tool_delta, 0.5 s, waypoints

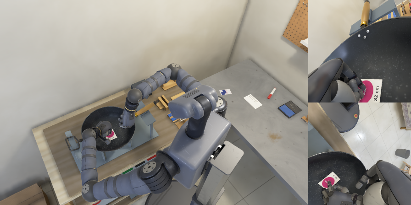R -158 1158 781, -66 70 27, 35 61 -71, 4, tips 15 33 124, 16 60 125, 6 44 74, -10 40 66, -21 40 59. L -246 1346 825, 9 98 19, -44 21 -87, 0, tips 21 -44 80, 17 -48 125, 6 -44 74, -10 -40 66, -22 -39 60. Base. Camera 1478, 1 78 62, 100 -2 0

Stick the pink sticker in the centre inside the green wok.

R500500500500500500501t500500500i499501501m500500500r500500500l499500500 L503500500521499494500t500500500i500502500m500500500r500500500l500500501 B500500500
